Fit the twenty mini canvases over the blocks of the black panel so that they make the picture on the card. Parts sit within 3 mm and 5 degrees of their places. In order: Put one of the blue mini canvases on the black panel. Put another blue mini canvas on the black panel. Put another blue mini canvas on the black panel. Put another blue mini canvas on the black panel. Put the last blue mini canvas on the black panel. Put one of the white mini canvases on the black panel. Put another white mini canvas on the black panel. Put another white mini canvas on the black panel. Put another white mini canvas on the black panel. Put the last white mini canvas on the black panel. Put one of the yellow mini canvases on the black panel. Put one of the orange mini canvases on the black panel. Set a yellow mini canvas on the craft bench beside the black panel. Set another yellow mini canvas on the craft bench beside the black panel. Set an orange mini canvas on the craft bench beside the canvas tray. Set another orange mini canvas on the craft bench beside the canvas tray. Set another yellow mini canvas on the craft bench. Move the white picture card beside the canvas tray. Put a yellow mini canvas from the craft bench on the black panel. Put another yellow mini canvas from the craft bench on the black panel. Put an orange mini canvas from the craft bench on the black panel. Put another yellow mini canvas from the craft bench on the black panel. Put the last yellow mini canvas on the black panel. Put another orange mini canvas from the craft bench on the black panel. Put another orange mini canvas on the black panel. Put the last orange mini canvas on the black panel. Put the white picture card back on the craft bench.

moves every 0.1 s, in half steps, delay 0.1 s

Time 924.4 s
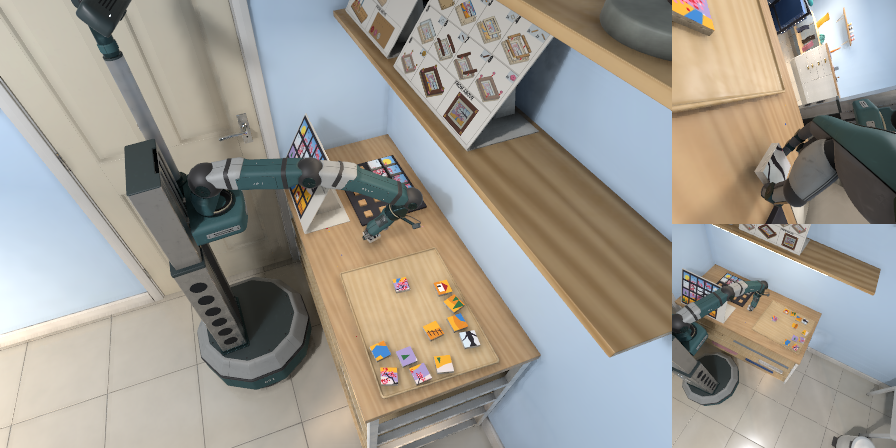C549 R516796483480590538413501451029t515516624i515577625m507543567e466712481

R498532500
hold
hold
hold
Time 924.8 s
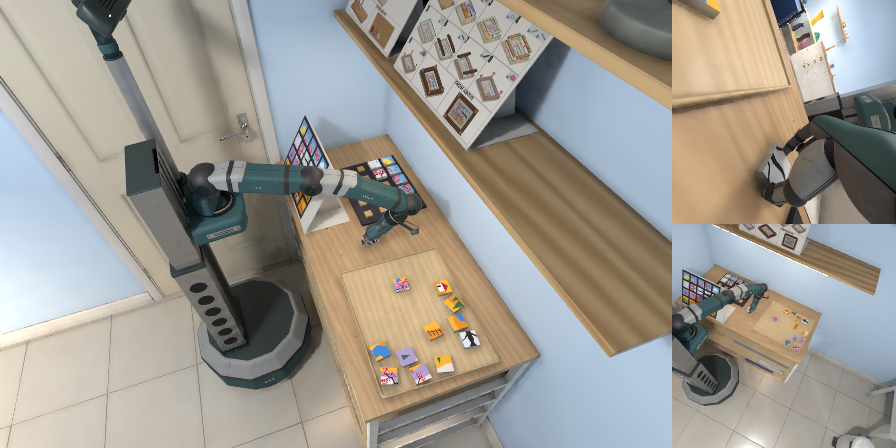C549 R516802483480591537412500452029t515516624i515577625m507543567e466721481

R500500500
Rt501503500i500497500
Rt500499500i500499500
Rt500498500i500502500
Rt500496500i500504500
